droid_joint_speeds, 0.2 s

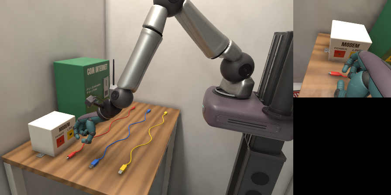R joints -24 54 11 101 50 -27 0, 566 286 72, 14 39 -91, 94 -34 0, 9, tips 17 29 107, 18 64 108, 6 43 74, -10 40 66, -21 39 60. Torso joints 791. Camera 182 748 464, 27 -90 -34, -95 -31 6

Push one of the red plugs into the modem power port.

[0.02, 0.20, -0.01, -0.19, -0.08, 0.00, 0.02, 0.90, 0.000, 0.000, 0.000, 0.000, 0.000, 0.000, 0.000, 0.000, 0.000, 0.000, 0.000, 0.000, 0.000, 0.000, 0.000, 0.000]
